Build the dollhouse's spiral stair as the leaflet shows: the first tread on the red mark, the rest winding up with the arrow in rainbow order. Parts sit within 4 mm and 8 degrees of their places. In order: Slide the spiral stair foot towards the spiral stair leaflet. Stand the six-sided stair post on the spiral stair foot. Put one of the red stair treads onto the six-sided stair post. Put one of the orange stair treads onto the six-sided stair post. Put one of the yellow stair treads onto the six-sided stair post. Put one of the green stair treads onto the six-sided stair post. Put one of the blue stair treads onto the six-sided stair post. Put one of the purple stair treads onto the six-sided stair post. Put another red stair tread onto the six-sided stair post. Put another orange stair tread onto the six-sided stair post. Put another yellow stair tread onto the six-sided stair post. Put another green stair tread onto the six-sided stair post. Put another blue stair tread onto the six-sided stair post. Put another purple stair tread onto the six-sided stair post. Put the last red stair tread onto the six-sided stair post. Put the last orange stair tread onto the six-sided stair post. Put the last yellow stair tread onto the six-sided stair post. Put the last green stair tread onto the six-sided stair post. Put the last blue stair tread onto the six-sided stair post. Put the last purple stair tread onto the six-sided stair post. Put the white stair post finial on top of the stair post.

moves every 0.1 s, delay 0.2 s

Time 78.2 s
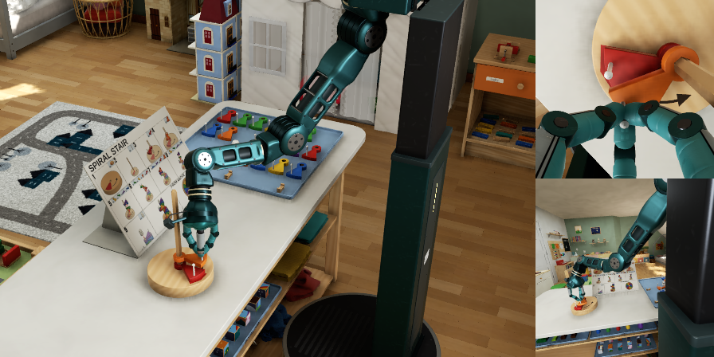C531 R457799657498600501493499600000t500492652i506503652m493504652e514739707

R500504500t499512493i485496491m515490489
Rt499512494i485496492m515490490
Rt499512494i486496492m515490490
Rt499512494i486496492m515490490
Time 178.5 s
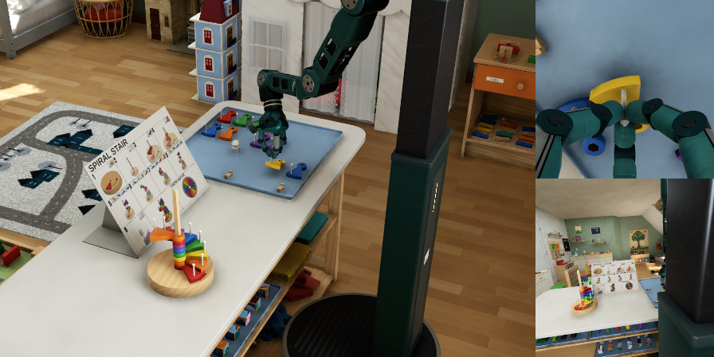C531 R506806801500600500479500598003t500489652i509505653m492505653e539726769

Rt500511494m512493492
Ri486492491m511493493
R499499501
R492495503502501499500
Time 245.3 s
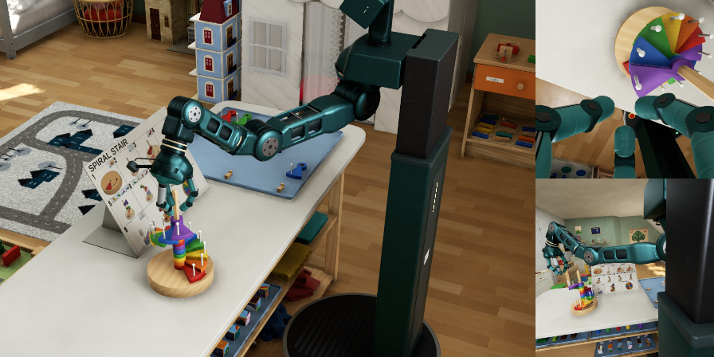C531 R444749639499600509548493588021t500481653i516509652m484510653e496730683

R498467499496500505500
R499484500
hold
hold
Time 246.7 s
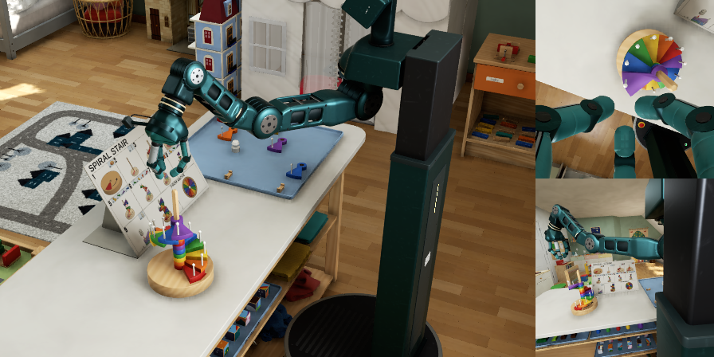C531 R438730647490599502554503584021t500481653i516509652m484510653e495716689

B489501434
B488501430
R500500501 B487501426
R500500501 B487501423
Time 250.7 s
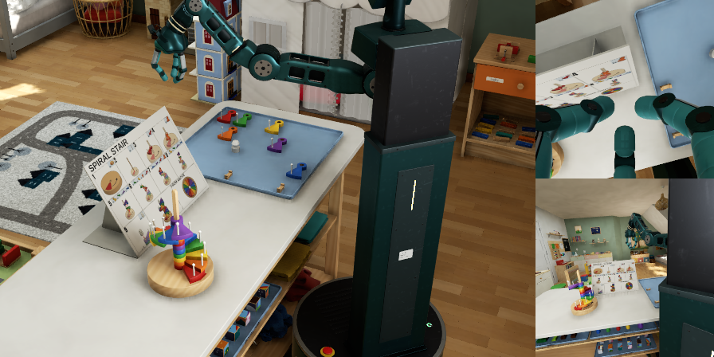C531 R427730778493599508595504532021t500481653i516509652m484510653e498716776

B499500553
B499500541
B499500527
R500500502 B499500512
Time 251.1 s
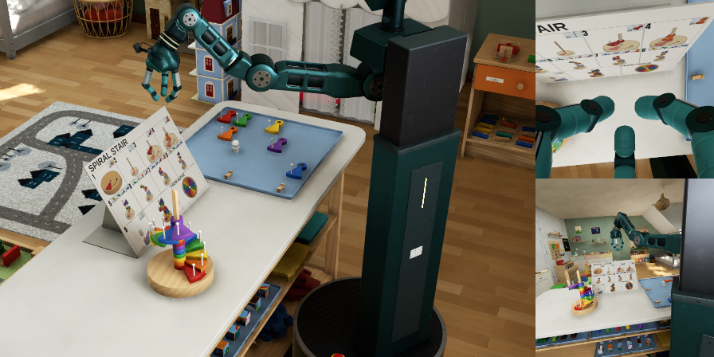C531 R426730746491599507586504550021t500481653i516509652m484510653e495716758

R500500503500501500500
hold
hold
hold
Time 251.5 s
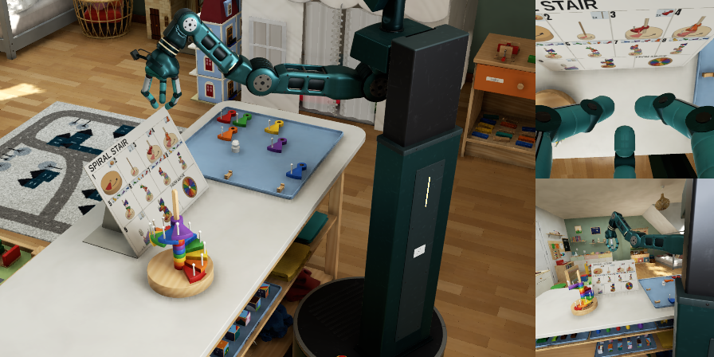C531 R426730738491599506584504554021t500481653i516509652m484510653e495716753

hold
R501501510501501498500
R502504523502502496500
R504507541503503493500
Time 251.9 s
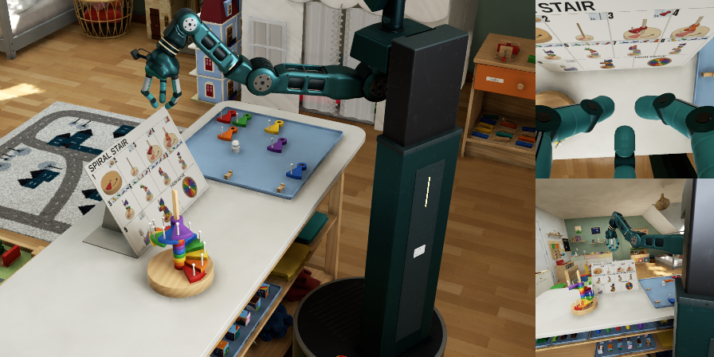C531 R426730739491599507584504554021t500481653i516509652m484510653e495716753

R507510555503504490500
R509512564502504490500
R511516566502504490500
R512521565501504491500
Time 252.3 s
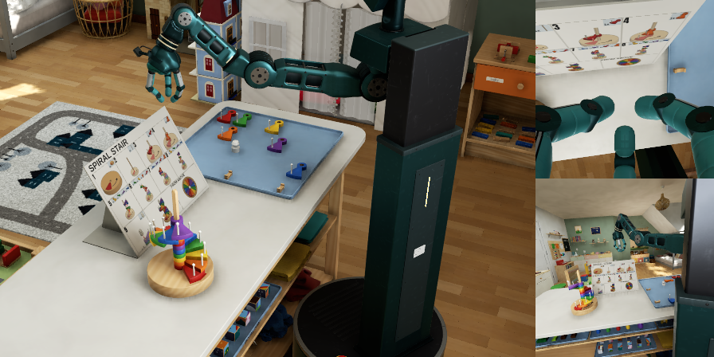C531 R429734758504599511587491549021t500481653i516509652m484510653e495715761

R512524564499503492500
R513527563497503494500
R515529562497503496500
R516531561496502497500
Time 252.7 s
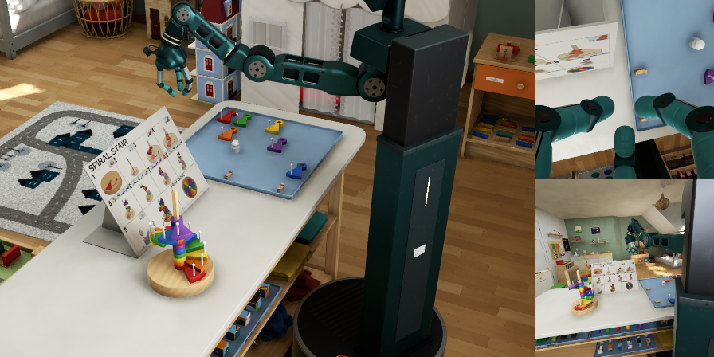C531 R434743787517598510587480545021t500481653i516509652m484510653e495717778

R516532560495502499500
R516532560495502502500
R515533560496502504500
R514533560497504506500
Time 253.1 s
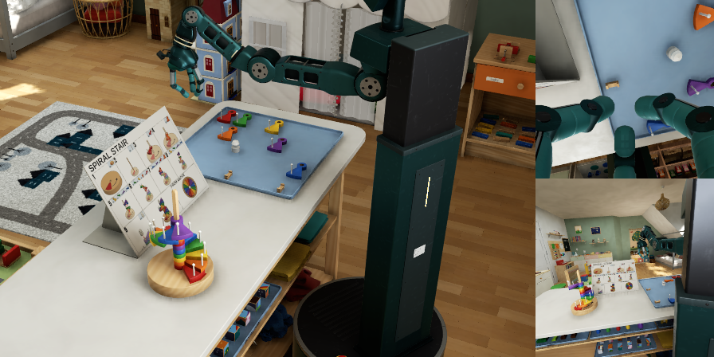C531 R441757813520598503588481543021t500481653i516509652m484510653e499726796

R512534560497506509500
R510534559500507511500
R510535559502509513500
R510535559505511514500
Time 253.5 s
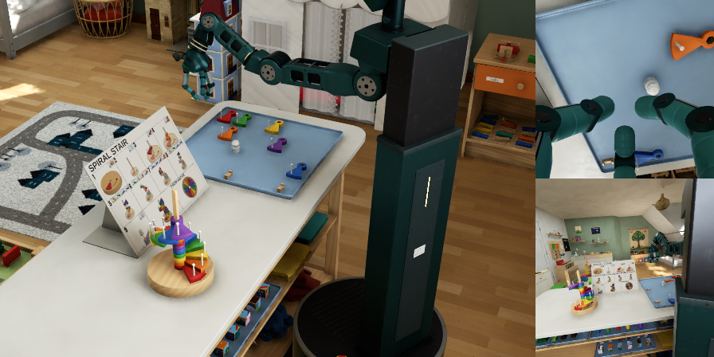C531 R446772840509600497592493537021t500481653i516509652m484510653e507735813

R510535559507513514500
R513535558509515514500
R517534557510516513500
R520532553511515512500
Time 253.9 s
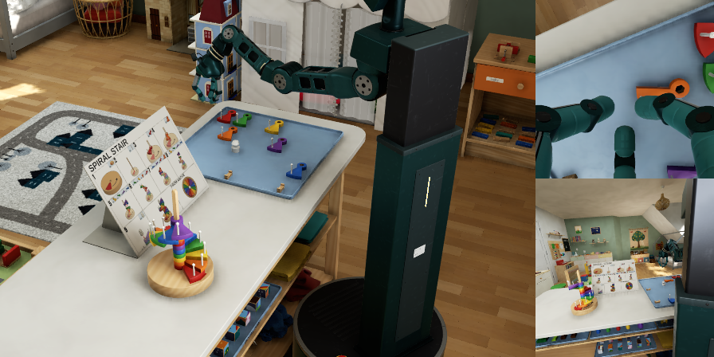C531 R450787866489599505597510521021t500481653i516509652m483510653e518748823

R520531547511514511500
R514530535508511508500
R507527523505506504500
R502519512503503502500
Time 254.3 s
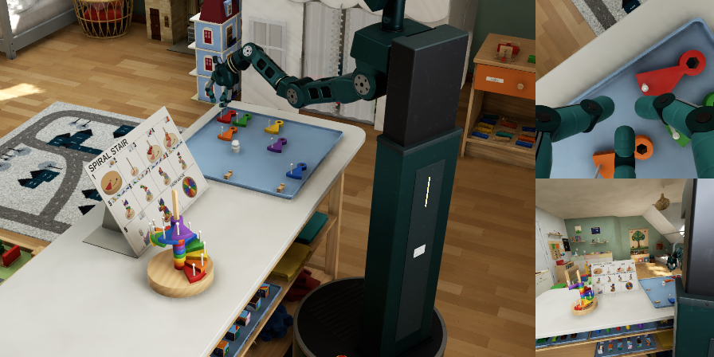C531 R458801889475594523597525502021t500481653i516509652m483510653e530763826

R499512504
R499506500
hold
hold
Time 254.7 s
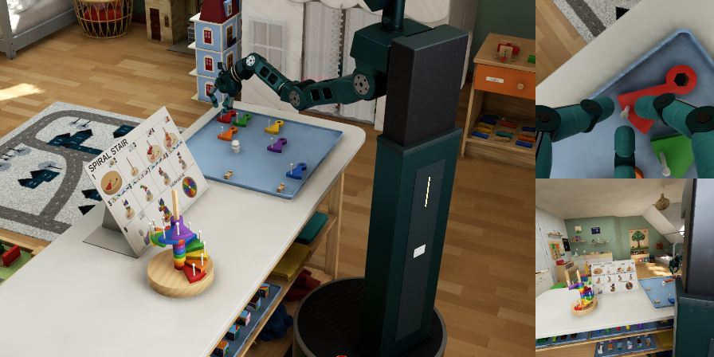C531 R459809893474593527596528498021t500481653i516509652m483510653e532765826

hold
hold
hold
R499500500
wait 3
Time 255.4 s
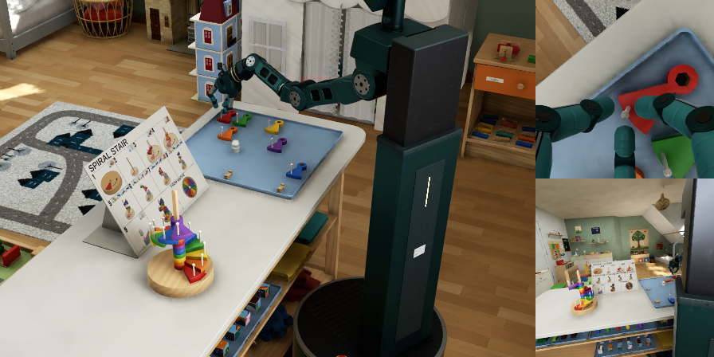C531 R459809893474593527596528498021t500481653i516509652m483510653e532765826

R500509499t500505500i496498500m505497500
R500517499
R500514500t500505500i496498500m505497500
R500506501t500505500i496498500m505497499
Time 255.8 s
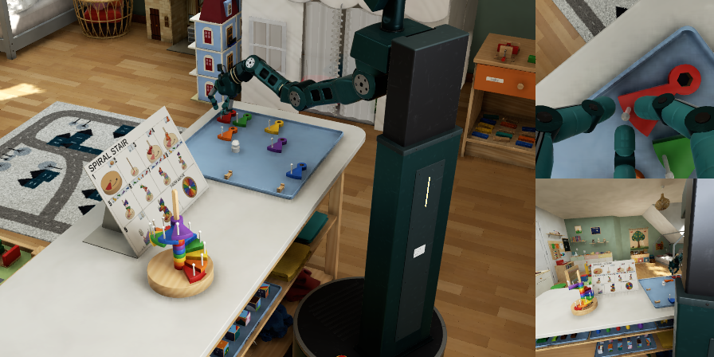C531 R459812893474593527596528498017t500483653i515509652m485508653e532765826

Rt500505500i496498500m505497500
R501498500t500505500i496498500m505497500
R500495500t500505500i496497500m505497500
R500492499500500499500t500505500i496497500m505497500
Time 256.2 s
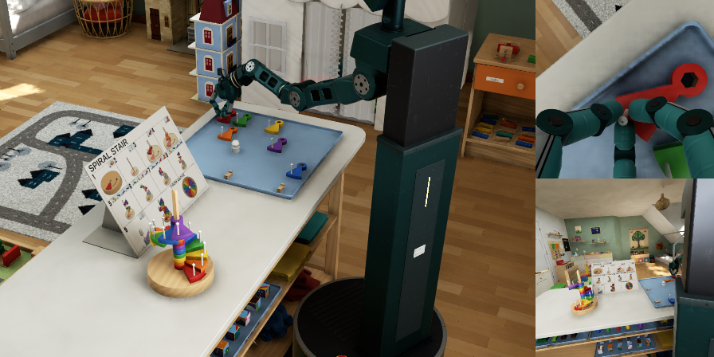C531 R459814893474593527596528498006t500489653i511506652m491505653e532765826

R501485498499500498500t500503498i496498498m505497497
R503478496496500497500t500507495i490494493m511494492
R507473492492500493500t500511492i484491488m516491488
R511470489489500489500t500512493i483490489m516491489
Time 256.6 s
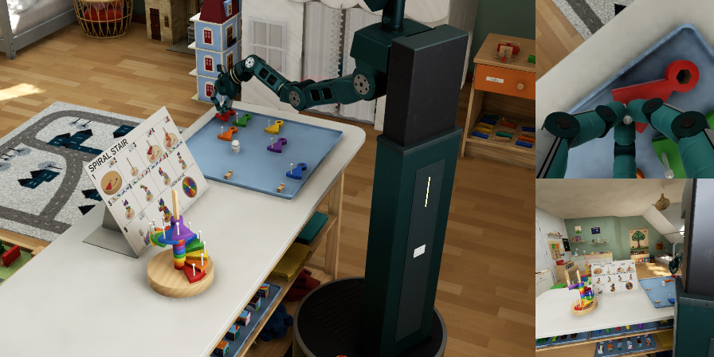C531 R459809892476594526597526498001t500492653i509505653m494504653e532765826

R513469487487500487500
R514471486486500487500m514492490
R511478489489500489500i484490489
R508485492493500493500
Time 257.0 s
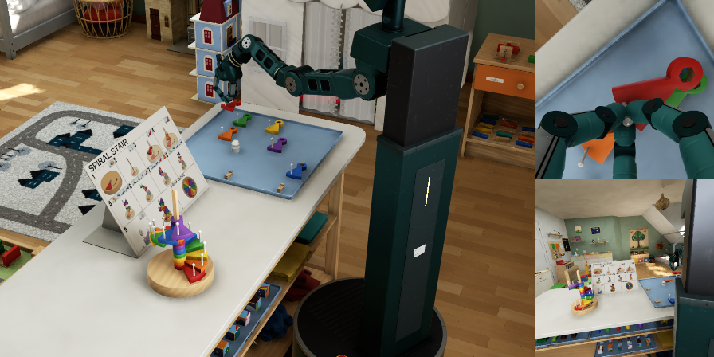C531 R464797887491599509599510495000t500493651i509505652m495503652e529754830

R504492496496500497500
hold
R500500500500500499500
hold
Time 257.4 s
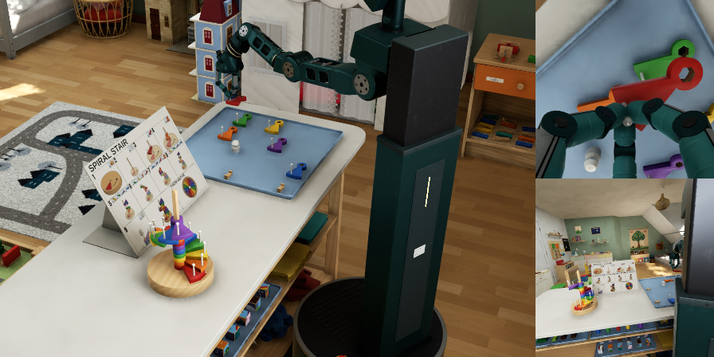C531 R468791884500600500600500495000t500493651i508505652m495503652e527742832

hold
R494494496501499501500
R486486490501498501500
R475474482502496501500
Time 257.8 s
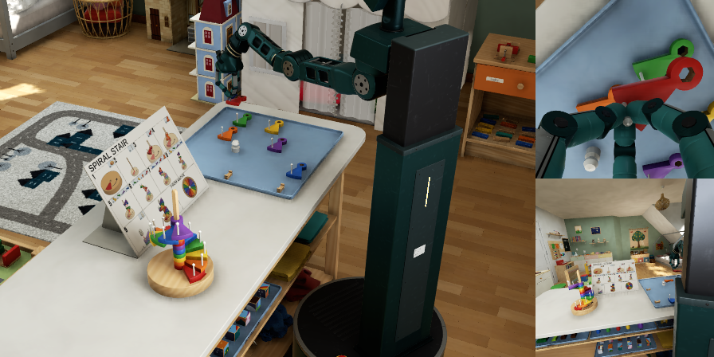C531 R467791884500600500600500495000t500493651i508505652m495503652e526741832

R466465474503495501500
R462459468504494501500
R463458465504494501500
R465457462504494502500i484490488m514493491
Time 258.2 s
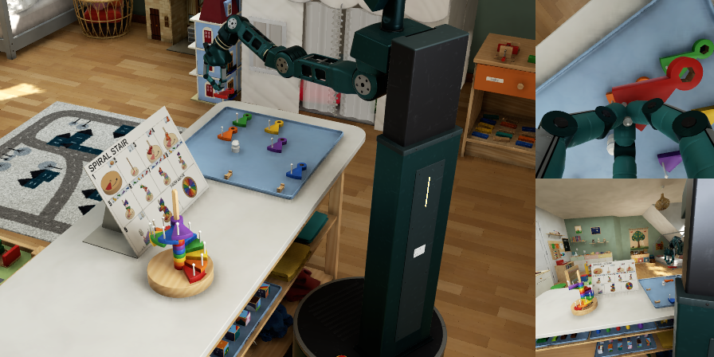C531 R457781877498600503600502500000t500493651i508505652m495503652e521737828

R467457460503494503500
R468457458503495503500
R471456457503495503500
R474457455503495503500i484490489m514493491
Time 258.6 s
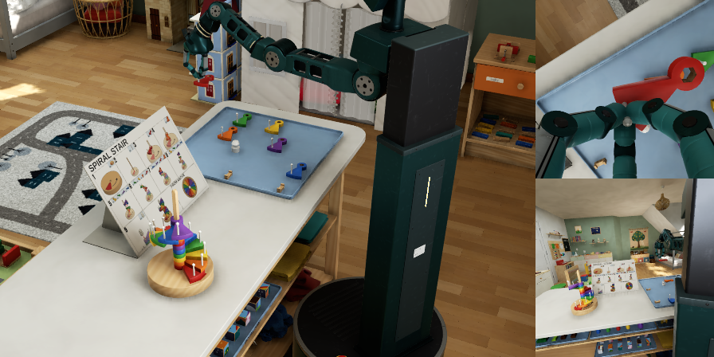C531 R440760858494599509599505510000t500493651i508505652m495503652e512727819

R477457454503495503500i484490489m514493491
R479457452502495503500t501510494i484490489m514494491
R482457451502495504500t501510494i484490489m514494491
R485458450502495504500t501510494i484489489m514494491
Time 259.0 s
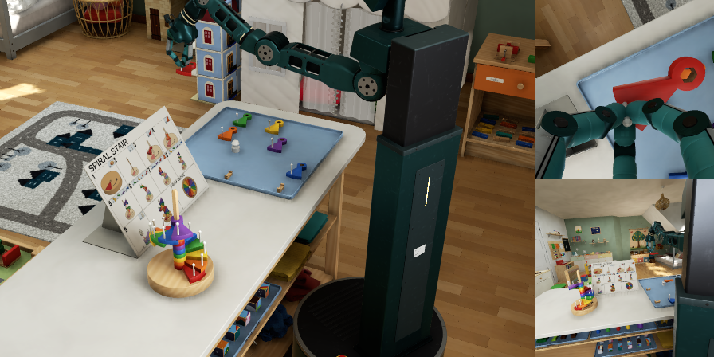C531 R428741838489599513598508518000t500493651i508505652m495503652e505717808

R487459450501495504500t501510495i484489489m514494491
R491460451501495504500t501510495i484489489m514494491
R494463454501496504500t501510495i484489489m514494491
R496471465501497503500t501511494i484489489m514494491
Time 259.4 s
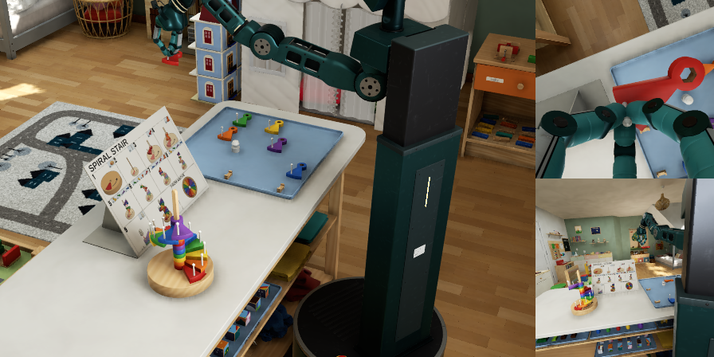C531 R422723816482597514596514526000t500493651i508505652m495503652e501707796

R499482478500498502500t501511494i484489489m514494491
R500492490t501511494i484489489m514494491
R500498498t501511494i484489489m514494491
Rt501511494i484489489m514494491
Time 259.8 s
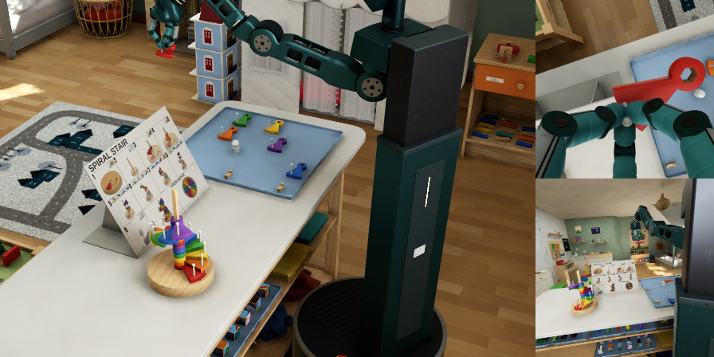C531 R421712803478596514594517530000t500493652i508505652m495503652e500701788

Rt501511494i484489489m514494491
Rt501511494i484489489m514494491
Rt501511494i484489489m514494491
Rt501511494i484489489m514494491
Rt501511494i484489489m514494491
Rt501511494i484489488m514494491
Rt501511494i484489488m514494491
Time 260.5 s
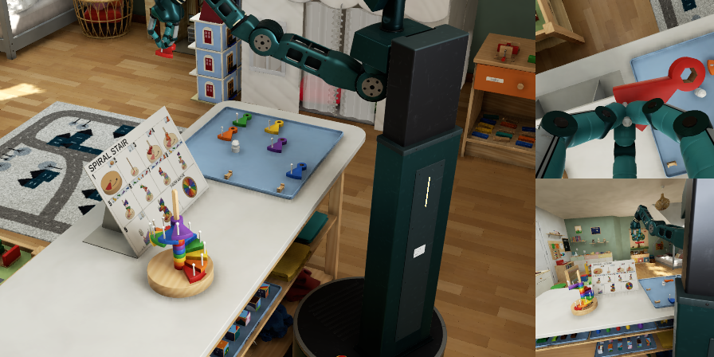C531 R420712803478596514594517530000t500493652i508505652m495503652e500700787

Rt501511494i484489488m514494491
Rt501511494i484489489m514495491
Rt501511494i484489489m514495491 B500500503
Rt501511494i484489489m514495491 B500500509
R501500500t501511495i484489489m514495492 B500500519
Rt501511494i484488489m514495492 B500500529
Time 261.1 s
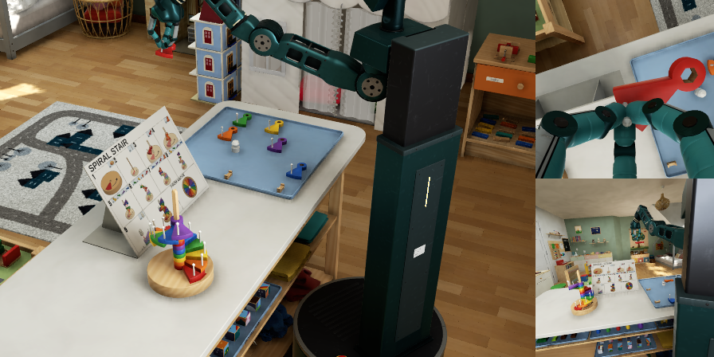C531 R420712802478596514594517530000t500493652i508505651m495503652e500700787

R499500498t501511494i484488489m514495492 B500500539
Rt501510494i484488488m514495491 B500500547
R500499499501499500500t501510494i483488488m514495492 B500500555
Rt501510494i483488488m514495492 B499500562
